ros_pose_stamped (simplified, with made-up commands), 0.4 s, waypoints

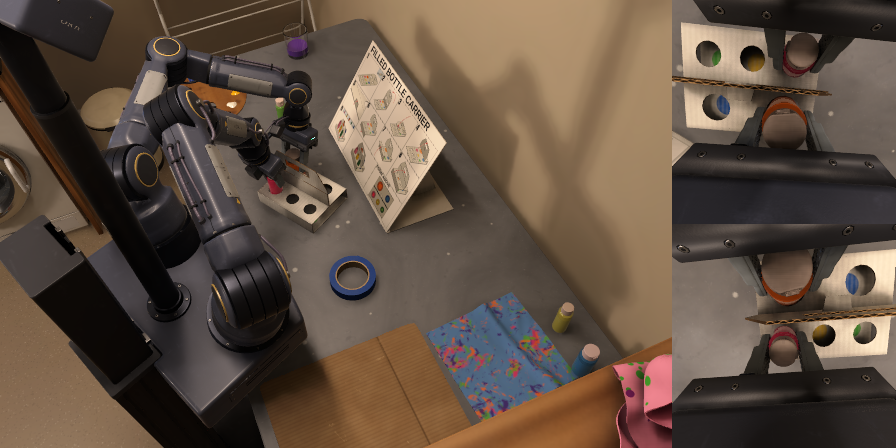R 400 189 81, 25 3 -97, 12 -99 0, 32. L 472 188 82, -26 -3 -97, -12 99 0, 47. Base. Camera -164 -715 1250, 39 46 -80, 70 -71 -8
right_pose: {position: {x: 0.3998, y: 0.1893, z: 0.0806}, orientation: {x: -0.990, y: -0.058, z: -0.129, w: 0.008}}
right_gripper: {position: 0.0321}
left_pose: {position: {x: 0.4716, y: 0.1881, z: 0.0817}, orientation: {x: 0.059, y: -0.989, z: 0.007, w: 0.132}}
left_gripper: {position: 0.0475}
base: {forward: 0.0000, left: 0.0000, turn_left: 0.000}

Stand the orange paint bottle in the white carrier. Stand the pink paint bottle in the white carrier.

right_pose: {position: {x: 0.3999, y: 0.1894, z: 0.0708}, orientation: {x: -0.990, y: -0.058, z: -0.129, w: 0.008}}
right_gripper: {position: 0.0294}
left_pose: {position: {x: 0.4715, y: 0.1884, z: 0.0722}, orientation: {x: 0.059, y: -0.990, z: 0.007, w: 0.131}}
left_gripper: {position: 0.0445}
base: {forward: -0.0001, left: 0.0001, turn_left: 0.000}
